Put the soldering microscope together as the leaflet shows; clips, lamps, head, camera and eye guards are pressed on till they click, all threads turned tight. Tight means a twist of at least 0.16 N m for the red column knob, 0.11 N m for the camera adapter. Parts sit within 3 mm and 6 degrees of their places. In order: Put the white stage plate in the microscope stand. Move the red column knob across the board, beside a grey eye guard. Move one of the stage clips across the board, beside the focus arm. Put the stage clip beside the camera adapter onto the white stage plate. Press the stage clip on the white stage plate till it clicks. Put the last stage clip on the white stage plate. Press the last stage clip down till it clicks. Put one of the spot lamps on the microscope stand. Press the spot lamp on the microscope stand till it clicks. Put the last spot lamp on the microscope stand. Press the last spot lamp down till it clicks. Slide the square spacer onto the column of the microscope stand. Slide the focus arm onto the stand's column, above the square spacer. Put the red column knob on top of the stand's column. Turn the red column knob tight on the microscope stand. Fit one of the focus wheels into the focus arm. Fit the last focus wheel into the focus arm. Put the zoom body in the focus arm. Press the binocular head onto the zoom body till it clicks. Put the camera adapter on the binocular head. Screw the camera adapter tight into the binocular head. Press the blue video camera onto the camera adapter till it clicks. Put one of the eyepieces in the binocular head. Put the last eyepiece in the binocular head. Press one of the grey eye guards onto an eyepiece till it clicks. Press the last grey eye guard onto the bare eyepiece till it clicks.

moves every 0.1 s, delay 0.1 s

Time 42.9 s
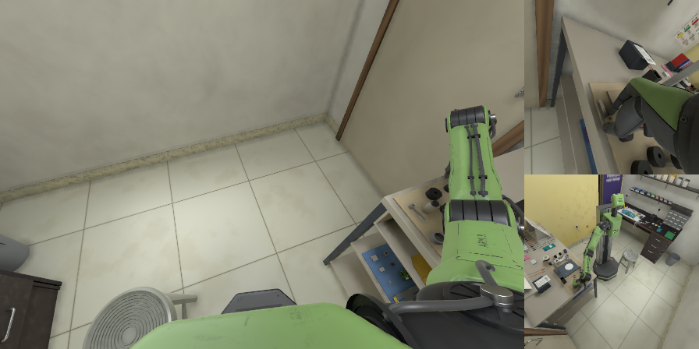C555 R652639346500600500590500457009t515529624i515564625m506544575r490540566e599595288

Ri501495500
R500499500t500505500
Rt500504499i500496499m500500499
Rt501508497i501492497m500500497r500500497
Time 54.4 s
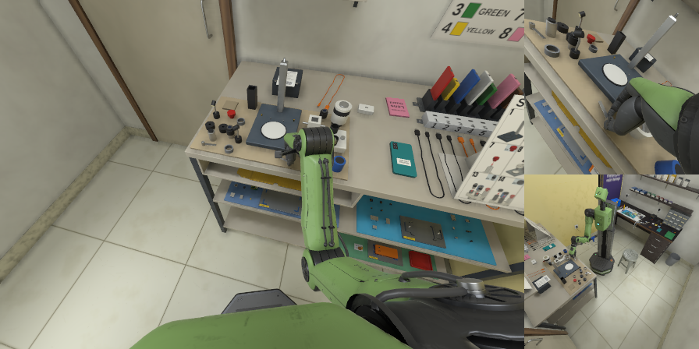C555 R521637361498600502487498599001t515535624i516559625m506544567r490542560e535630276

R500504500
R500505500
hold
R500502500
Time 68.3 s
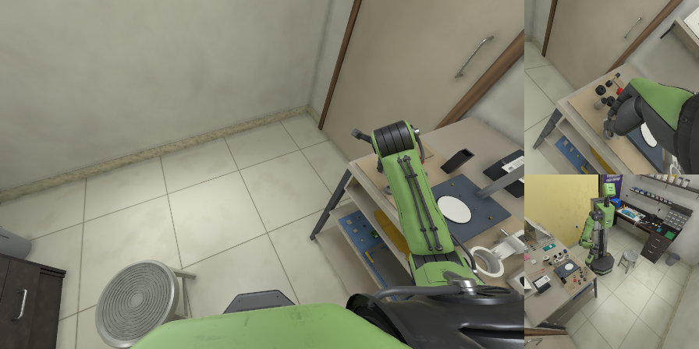C555 R593631349511599497577493563001t515534624i516558625m506544570r490541562e589618271

R500481499i501491498m500500497r500500497e500480499
R500488500t501507498i501492497m500500497r500501497e500484497
R500496500t501505499i501495498
Rt501504499i501496499m500500499r500501500
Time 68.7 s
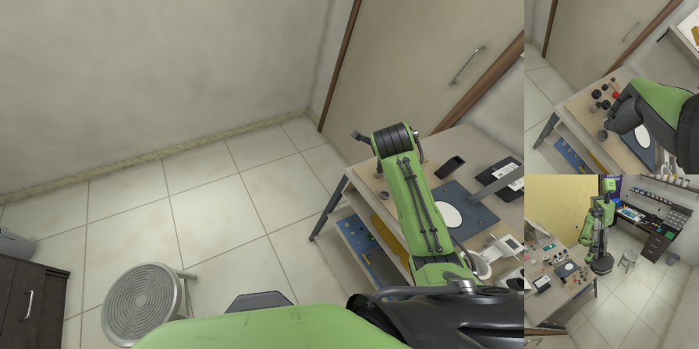C555 R593632349511599497577494563001t515535624i516557625m506544566r490542558e589617270

Rt500503499i500497499m500500501r500500502
Rt500503499i500498499m500500503r500499503
Rt500502499m500500503r500499503
Rm500500503 B500500499
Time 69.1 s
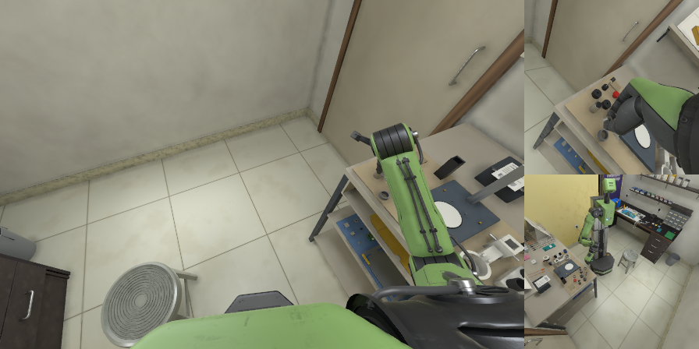C555 R593632349511599497577494563002t515534624i516558625m506544568r490542560e589617270

Rt501504499i501495499 B500500494
R500500500t501509498i501492498m500500499r500500499 B500500491
Ri502491498m500500497r500500497 B500500493
hold
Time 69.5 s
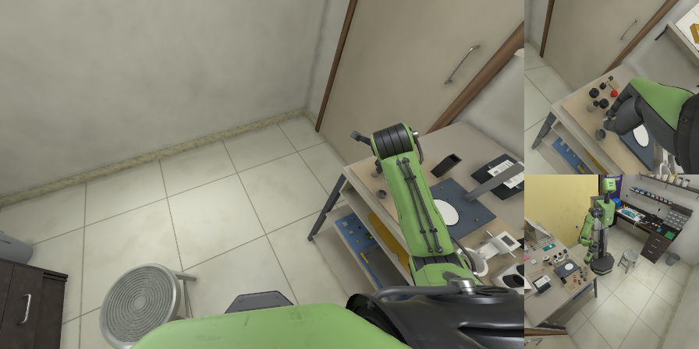C555 R593632349511599497577494563001t516535624i516558626m506544569r490541561e589617270

Rt500506498i501493498m500500497r500501497
Rt500505498i500495498
Rt500504499i500496499m500500499r500501500
Rt500503499i500497499m500500502r500499502
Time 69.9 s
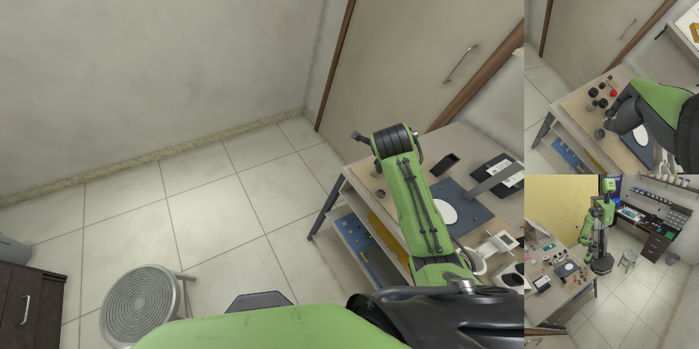C555 R593632349511599497577494563001t515535624i516558626m507544566r490542558e589617270

Ri500498499m500500503r500499503
Rt500502499m500500504r500499503
Rr500499503
Rt501504499i501496499m500500502
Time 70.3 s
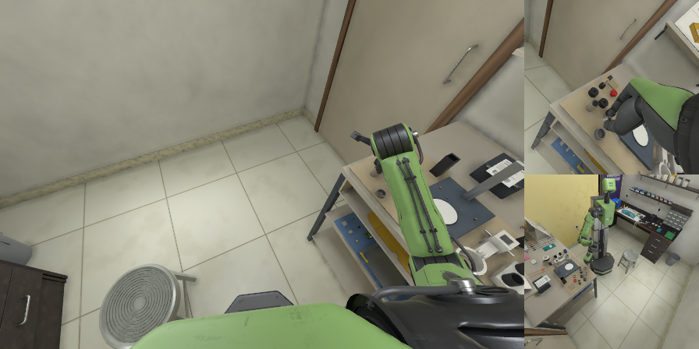C555 R593632349511599497577494563002t515534624i516558625m507544569r490541561e589617270

R501500500t501508498i501492498m500500499r499500500
R505499498500503500500t501509498m500500497r500501497
R511499497501506499500i501491497
R517498495502509499500i501492497m500500497r500501497
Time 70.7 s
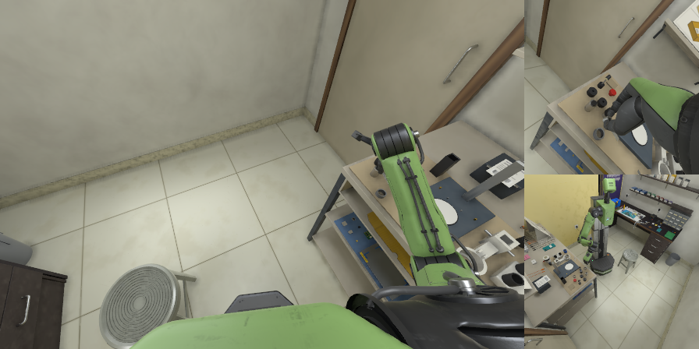C555 R594632348511599497579493561001t516535624i516558626m507544568r490541560e589617270

R522498493502512498500t500505499i501494498m500500497r500501498
R527496492503514498500t500504499i500496499m500500499
R530494491503516497500t500503499i500497499m500500501r500500501
R532493490504517496500i500498499m500500503r500499502
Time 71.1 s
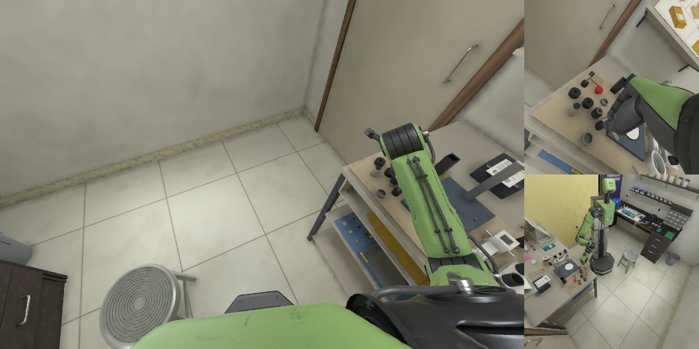C555 R606631345514599499590488542002t515534624i516558626m507544566r490542558e596612268

R532492490504517496500t500503499m500500503r500499503
R533492491504517496500t500502500m500500503r500499503
R533493493504517496500t501505499i501494499
R533498496503517498500t501509498i501492498m500500499r500500499
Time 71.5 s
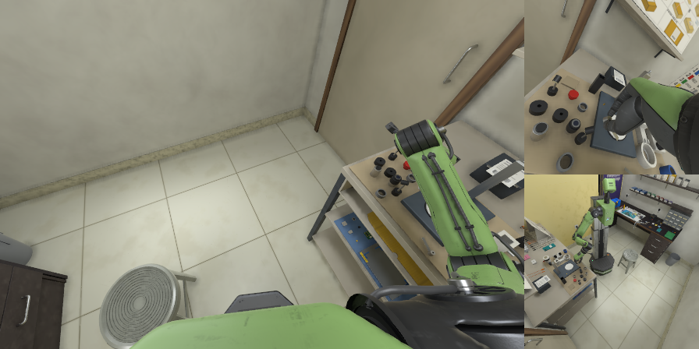C555 R619628342518598501596482520002t515534625i516558625m507544569r490541561e601607267

R533503499501517500500m500500497r500500497
R532507501500517502500t501507498i501494498
R531509501499517504500t500505499i501495499r500501498
R529511498499517504500t500504499i500496499r500501500
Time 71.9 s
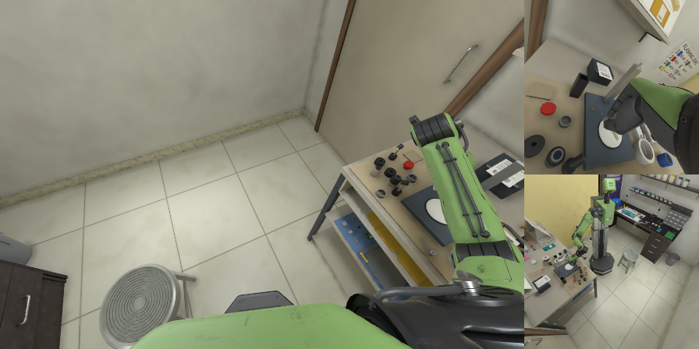C555 R633630342516599497598484494001t516535625i516558626m507544567r490541559e603604271

R526511496499517504500t500503499m500500502r500500502
R523512494499517505500i500497499
R521513493499516505500t500503499m499500503r500499503
R519513491498516505500t500502499m499500503
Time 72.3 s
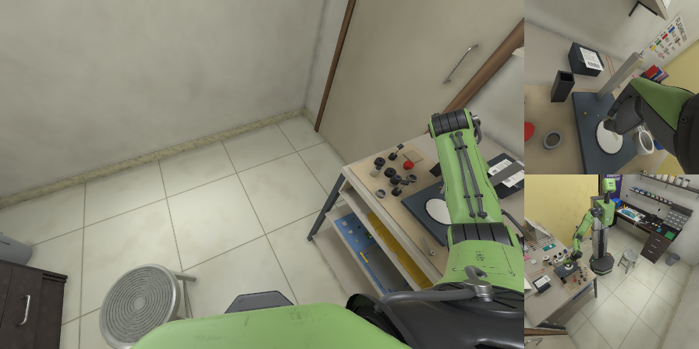C555 R644635340507599492595491469002t515534625i516558626m507544568r490541561e601601279

R516513489498516505500r500500502
R511514488498515505500i500498499r500500502
R508515488497514505500m500500501
R505517489497510505500
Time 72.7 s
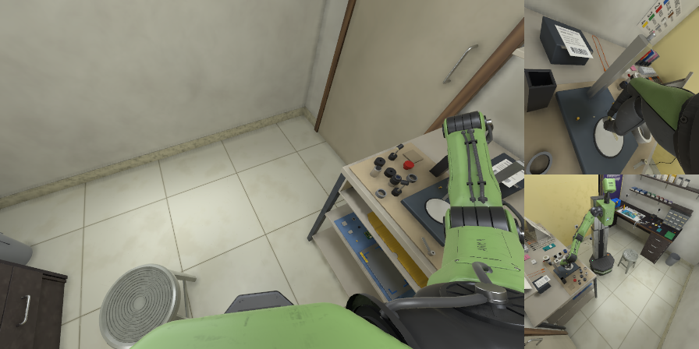C555 R650642335495599488584498446002t515534624i516558626m506544571r490541564e599596287

R503520491498506504500t501504499i501497499
R501518494499503502500t501508498i501493498m500500499r500500499
R500513497t501509498i501492498m500500497r500500497
R499507498t501509497i501491497
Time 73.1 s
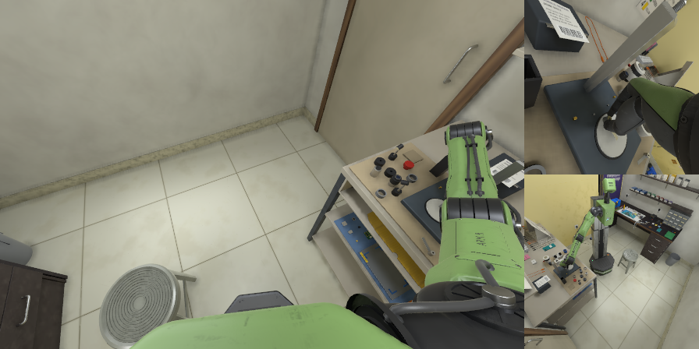C555 R651650332490599486581500441001t516535624i516558626m506544570r490541563e598595289

R499502499500499500500t500508498i501492498m500500497r500500497
Rt500506498i501494498m500500497r500500497
Rt500505499i500495499r500501498
Rt501503499i501497499m500500499r500501500
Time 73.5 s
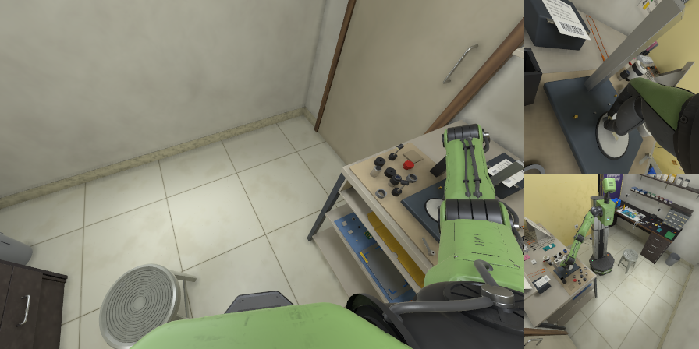C555 R651651332490599486581500441001t515535624i516557626m506544567r490541559e598596289

R501500500500500501500m500499502r500500502
R501501500i500497499m500499503r500499503
R501502500t500503499i500498499r500499503
R500503500500499500500t500502500m500500502
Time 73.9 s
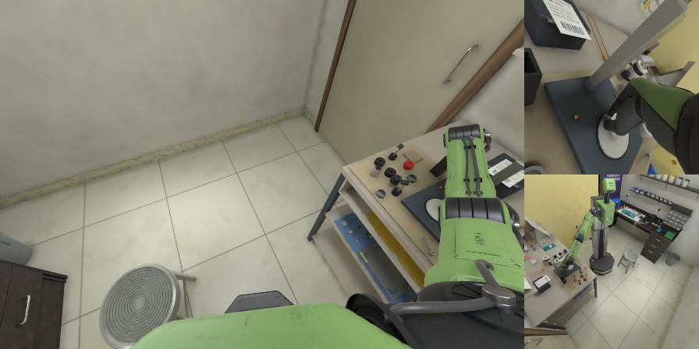C555 R651651332489598486581500441002t516534624i516558626m506543569r490541562e598595289

R499503500m500500502r500500502
R499504500500498500500t500505499i501495499
Rt501507499m500500499r500500499
Rt500505499
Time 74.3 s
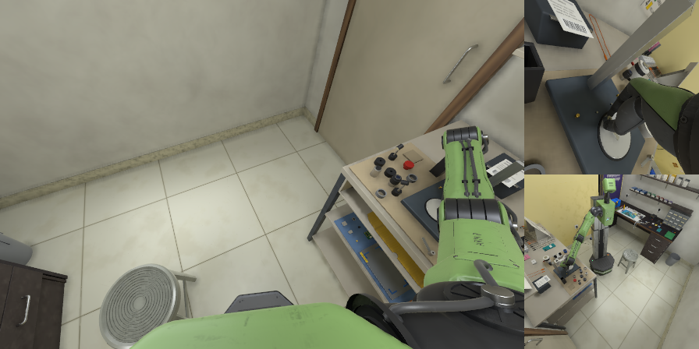C555 R651652332490598486582500443001t516534625i516558626m506543571r490541563e598596289

R500500500t500504499i500496499
Rt500503499i500497499
Rt500502499i500498499
Rt500501500i500499500
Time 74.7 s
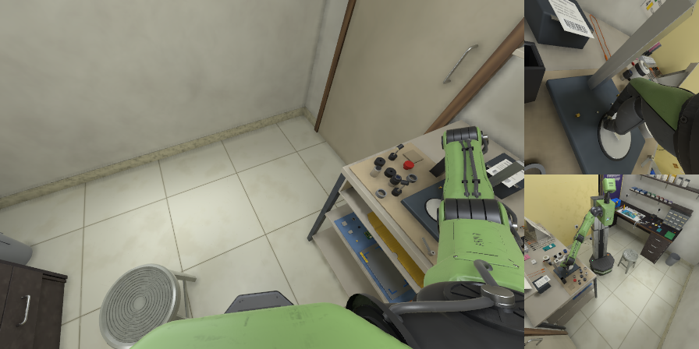C555 R651652332490598486582500443002t515534625i516558626m506544570r490541562e598596289

Rt500499500i500501500
Rt500498500i500502500
Rt500497500i500504500
Rt501496500i500505500
Rt500496500i499506500m500500502r500500502
Rr500500503
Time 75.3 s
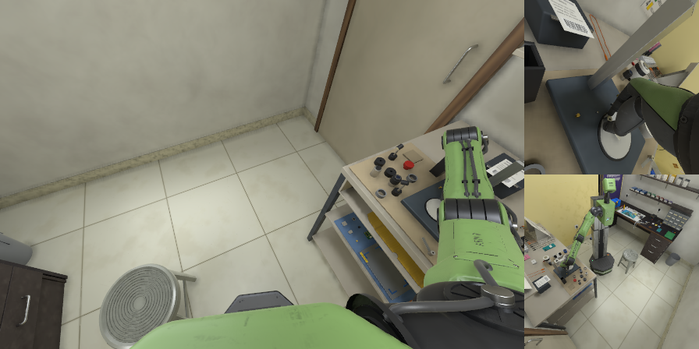C555 R651653332490598486582500443008t516530625i516562626m506544570r490541562e598596289

Ri499502500m500500503r500500503
Rm500500502r500500502
Rm500500502
Rm500500502r500500501
Rt500501500
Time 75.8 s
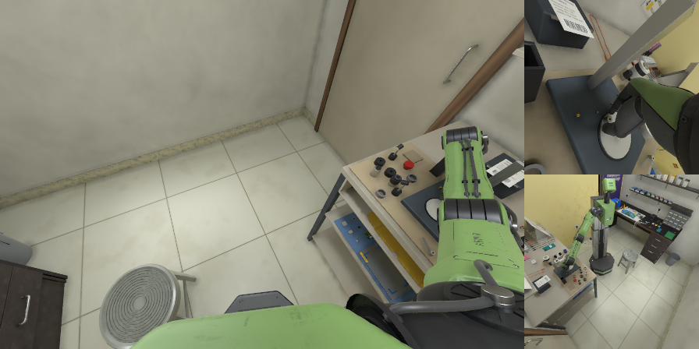C555 R651653332490598486582500443011t515528625i515565626m506543574r490540566e598596289

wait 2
R497492503
R493485507501500501500
R488485513501496502500
R481489518501491503500
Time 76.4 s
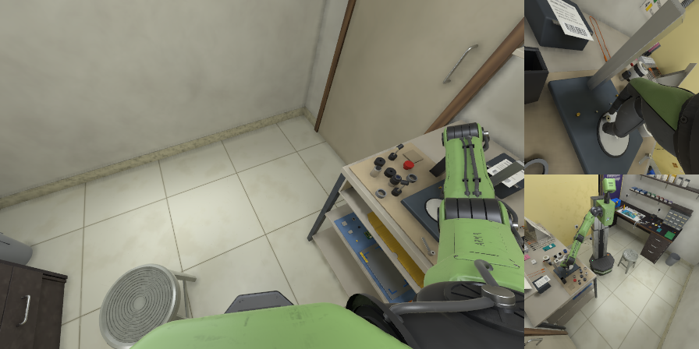C555 R649649334489598486582501443010t515529625i515565626m506543574r490540566e598595289

R476493522501486503500
R473495524501484504500
R471496523501483504500
R470496522502482503500
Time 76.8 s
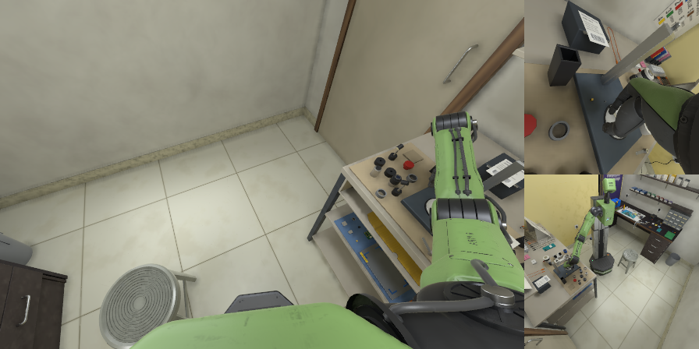C555 R640646342487598485591506459010t515529625i515565626m506543574r490540566e595598290

R469496520502482503500
R469495519501483503500
R469495518501482503500
R468494517502482503500
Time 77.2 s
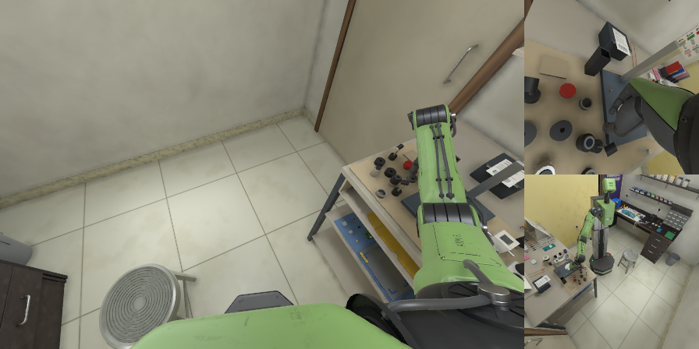C555 R627644351487598484598511485010t515529625i515565626m506543574r490540566e591603290

R467493515502483502500
R466493513502483502500
R466492511502482502500
R465491510502482502500
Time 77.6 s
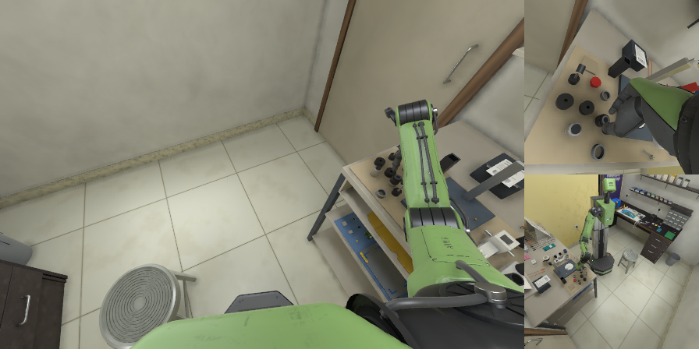C555 R613641357488598483598514512010t515529625i515565626m506543574r490540566e586607290

R466491508502482501500
R465490507502482501500
R465489505502483501500
R465489504502483501500
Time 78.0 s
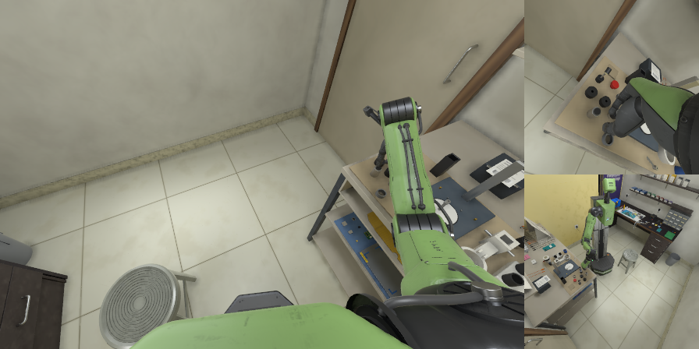C555 R598637360492598483591514539010t515529625i515565626m506543574r490540566e582611288

R466488502503482500500
R465487500503482500500
R466487498503483500500
R466488497503483500500
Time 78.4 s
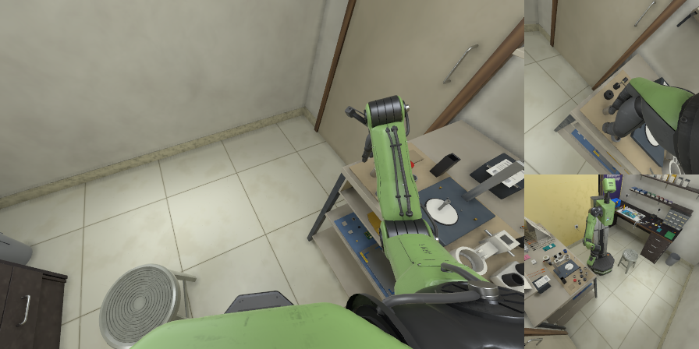C555 R581631361496599486575512565010t515529625i515565626m506543574r490540566e575616287

R466490499503482500500
R466493502502482500500
R467499509500483501500
R466504515498483502500
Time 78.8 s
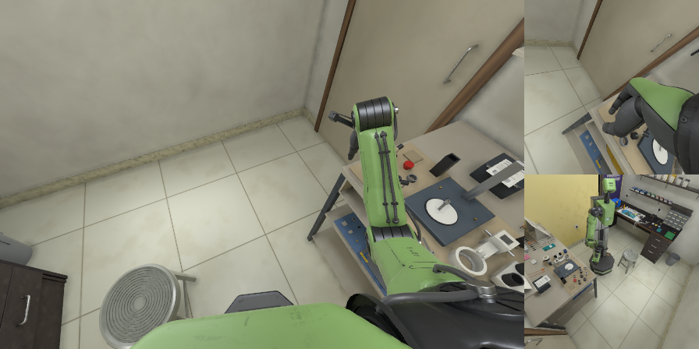C555 R569627360499599489558509581010t515529625i515565626m506543574r490540566e570619287

R465508519497482502500
R464509519498482502500
R463507518499482502500
R462506517499482502500
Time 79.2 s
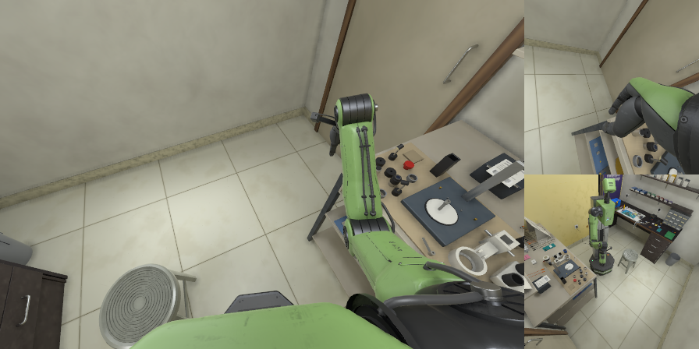C555 R553630368500599486531514594010t515529625i515565626m506543574r490540566e555620292

R461505517499482502500
R460504516500483501500
R459503514501482501500
R458501513501482501500
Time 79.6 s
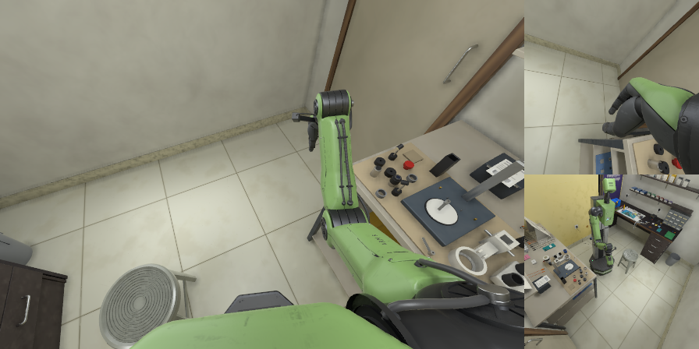C555 R538632374502599484508515599010t515529625i515565626m506543574r490540566e545618296

R458500512501482501500
R457499512502482500500
R456498510503482500500
R456497509503483500500
